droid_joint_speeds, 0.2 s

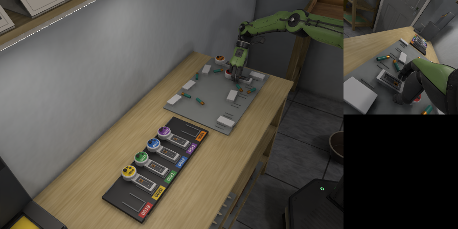R joints -59 79 31 75 56, 136 -697 27, 0 0 -100, 89 46 0, 46, tips 15 16 125, 24 77 126, 7 78 126, -10 41 66. Torso joints 626. Base. Camera 1004 141 918, -36 -62 -70, -84 54 -5

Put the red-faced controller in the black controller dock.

[0.00, 0.00, 0.00, 0.00, 0.00, 0.63, 0.001, 0.024, 0.000, 0.000, -0.030, 0.000, -0.005, -0.030, 0.000, 0.000, 0.000, 0.000, 0.000, 0.000, 0.000, 0.00]
